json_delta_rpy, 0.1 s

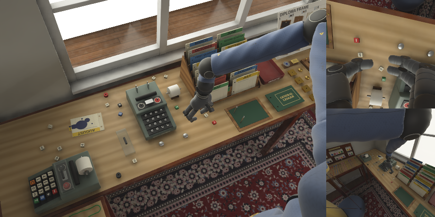R 645 -490 110, -1 0 -100, 20 98 0, 34, tips 0 -29 159, 15 28 160, -15 27 160. Base. Camera 236 199 1357, 38 -39 -84, -68 -73 3

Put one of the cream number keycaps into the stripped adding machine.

{"arm": {"position": {"x": 1.4, "y": -20.6, "z": -11.8}, "rotation": {"roll": 0.0, "pitch": 0.0, "yaw": -0.8}, "grip": 0.22}}
